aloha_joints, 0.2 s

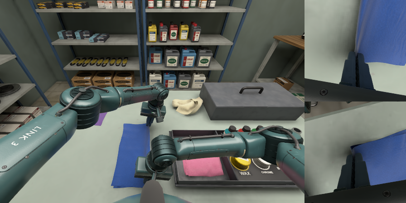R joints 60 23 -92 118 58 -79 96, 293 18 30, 1 23 -97, 0 97 23, 2. L joints 81 -7 -109 43 88 -81 51, 553 18 31, 1 23 -97, 2 97 23, 2. Torso joints 428. Base. Head 0 40. Camera 114 0 546, 77 0 -64, 0 -100 0
[1.413, -0.116, -1.907, 0.745, 1.536, -1.412, 0.889, 0.02, 1.046, 0.394, -1.601, 2.063, 1.006, -1.370, 1.676, 0.02, 0.428, 0.000, 0.000, 0.000, 0.000, 0.697]

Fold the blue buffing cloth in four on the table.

[1.394, -0.144, -1.908, 0.701, 1.530, -1.404, 0.877, 0.03, 1.035, 0.419, -1.607, 2.069, 0.993, -1.353, 1.662, 0.03, 0.428, 0.000, 0.000, 0.000, 0.000, 0.698]
